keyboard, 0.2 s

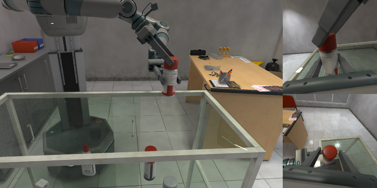R 126 193 760, 69 70 -14, -20 0 -98, 76. L 132 283 744, 21 21 -95, -98 0 -22, 61. Camera 1233, 1 42 91, 100 -2 0

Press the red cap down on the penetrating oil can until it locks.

R> r20 w1 L> x20
